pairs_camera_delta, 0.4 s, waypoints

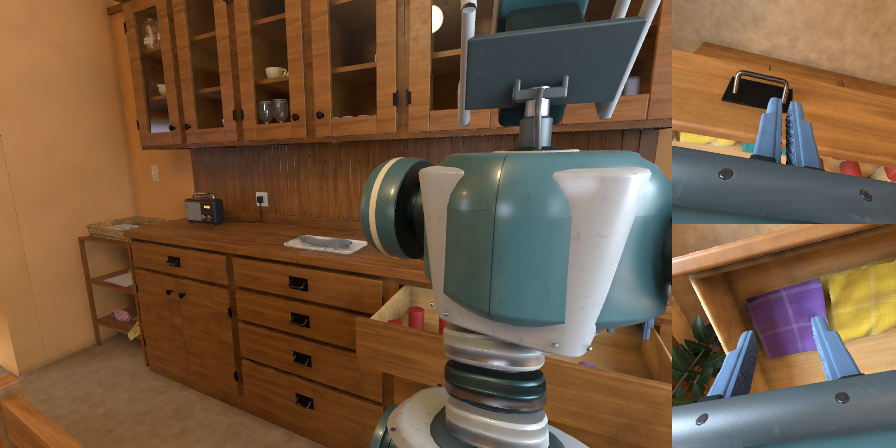R 637 230 801, 3 98 20, -87 -7 49, 50. L 328 287 826, 15 90 40, -87 -8 49, 6. Base. Camera 599, -3 -98 -20

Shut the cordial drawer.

R: rotation rx=+0.0 ry=+0.0 rz=+0.0 | L: position x=+7 y=+10 z=+10 rotation rx=+0.4 ry=+0.1 rz=-0.8 grip=+2 | base forward=+0 left=+0 turn_left=+0.0
